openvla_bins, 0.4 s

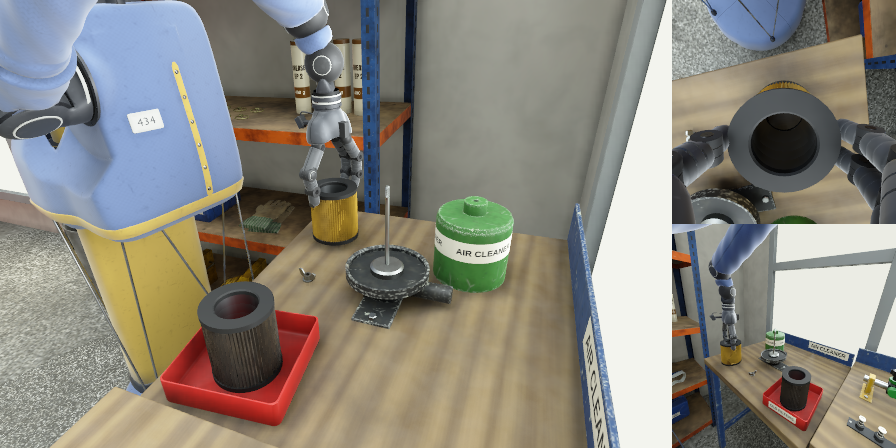R -8 -81 965, 6 88 46, 63 -39 67, 99, tips 0 -62 177, 15 59 178, -15 60 178. Base. Camera 505, -5 -88 -46

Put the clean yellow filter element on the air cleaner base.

127 116 122 128 128 128 141 128 128 128 128 128 128 128 128 128 128 128 128
